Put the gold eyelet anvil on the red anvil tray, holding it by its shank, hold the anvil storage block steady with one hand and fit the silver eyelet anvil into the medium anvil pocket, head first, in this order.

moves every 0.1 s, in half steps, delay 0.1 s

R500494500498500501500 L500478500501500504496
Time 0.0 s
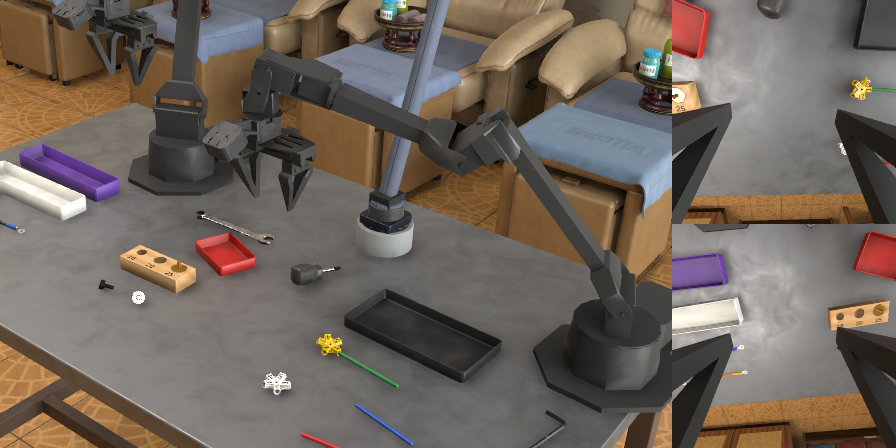C528 R415645645500600501575500434066 L480669582502600499575498433066

L493480504503508511500
L478484511505522518492
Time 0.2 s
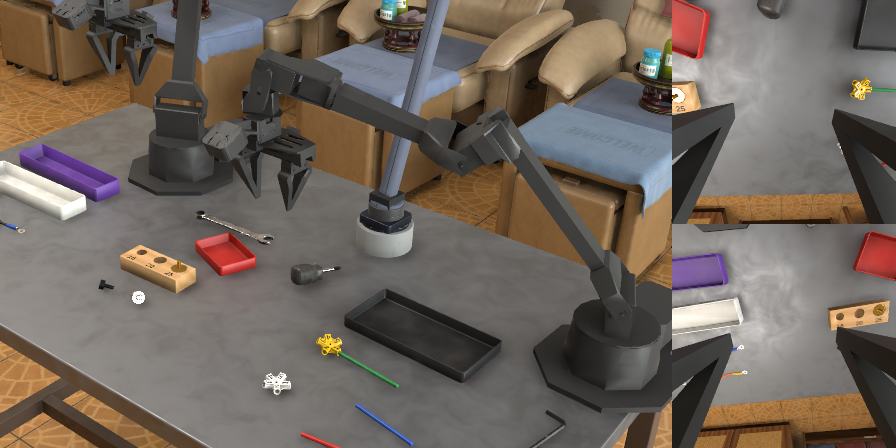C528 R415645645500600501575500434066 L480669582502600499575498433062

L457494520506540531500
L440500529507558543493
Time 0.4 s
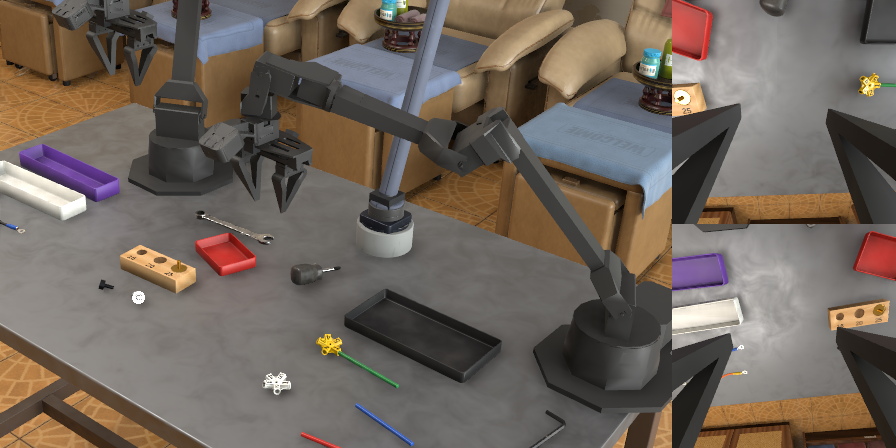C528 R415645645500600501575500434066 L478671583499600500570501429054

L429504541504568553500
L420504549501574558492
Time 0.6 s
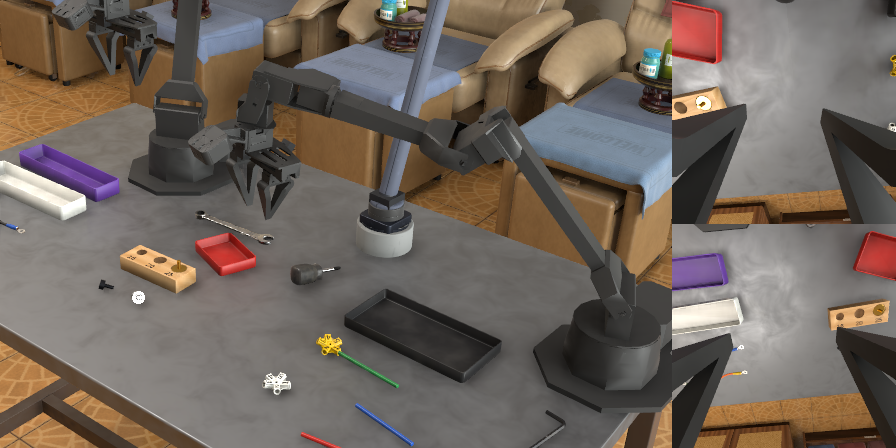C528 R415645645500600501575500434066 L473674585490599503556508418047

L417514552496574559500
L415526552493574558493
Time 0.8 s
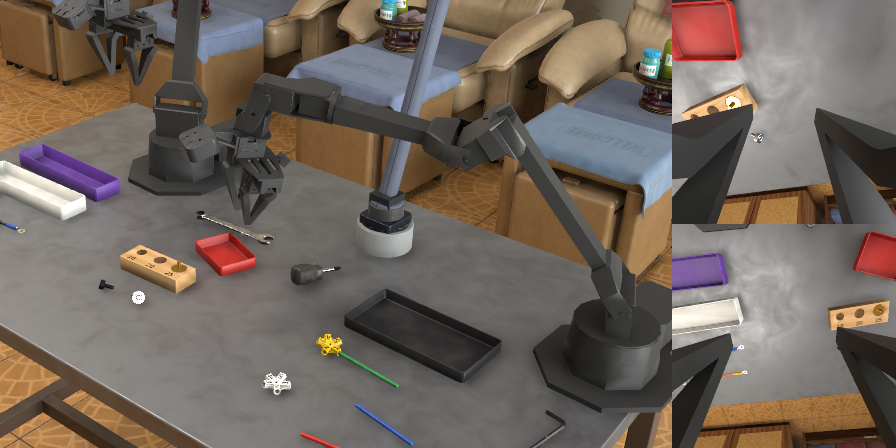C528 R415645645500600501575500434066 L466678589477597506536514408039

L414532549488572559500
L411536546484568560496
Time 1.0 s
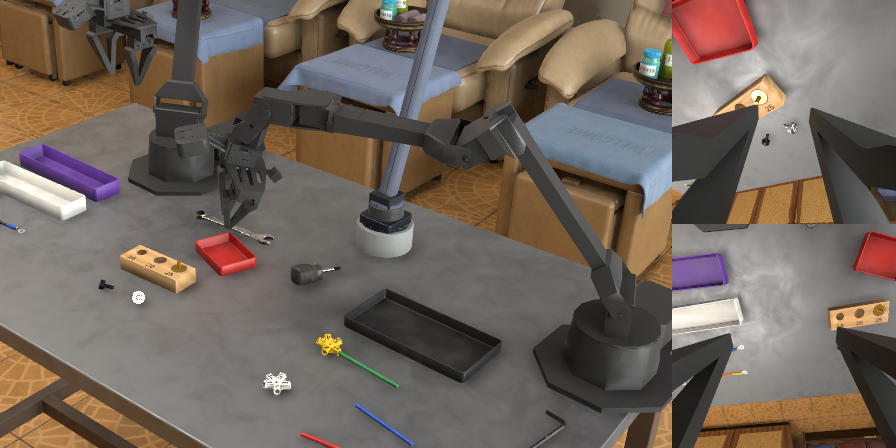C528 R415645645500600501575500434066 L459682593464593510512515402033

L418548544482562557500
L429556541482554551500
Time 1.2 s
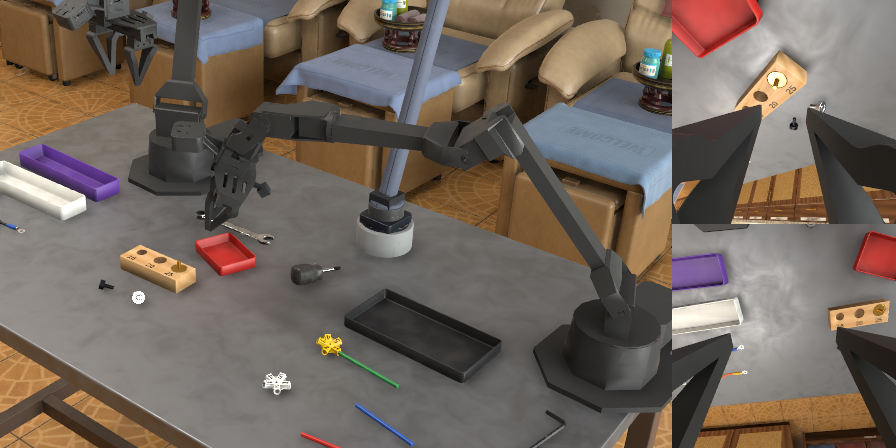C528 R415645645500600501575500434066 L452686596452587514491510401029

L447552535485540541500
L465548528490526528500
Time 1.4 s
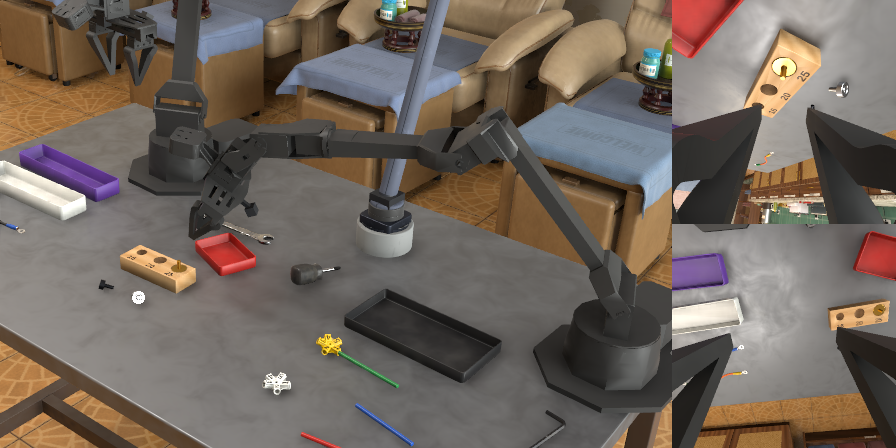C528 R415645645500600501575500434066 L447691599443581517474502403029

L482532520495514517500
L492514512
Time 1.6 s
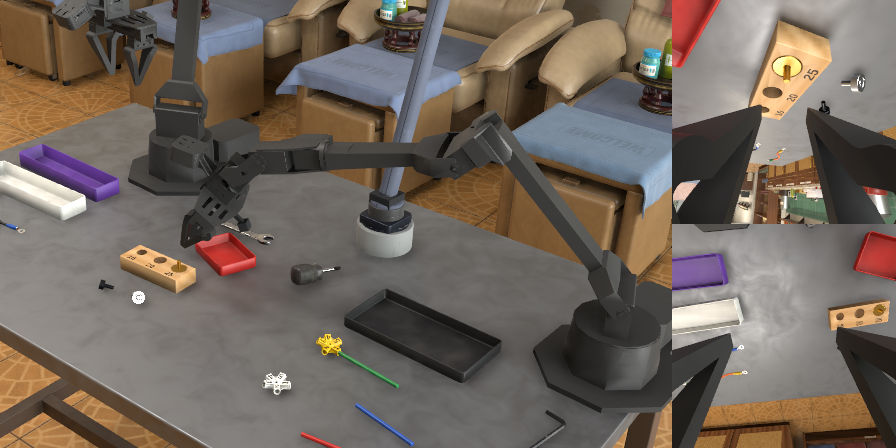C528 R415645645500600501575500434066 L444696601439577519468498405029

hold
hold
